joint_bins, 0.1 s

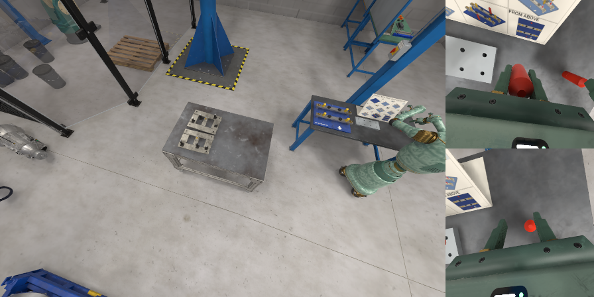R joints 56 20 -49 98 65 -116 87, 588 -117 165, 48 0 -88, 0 -100 0, 52. L joints 68 13 -54 84 88 -128 97, 585 83 188, 25 0 -97, 0 -100 0, 31. Torso joints 288. Base. Camera -1182 1920 1613, 44 10 -89, 28 -96 3

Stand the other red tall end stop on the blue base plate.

122 130 125 125 117 142 121 120 128 128 128 128 128 128 128 49 128 128 128 128
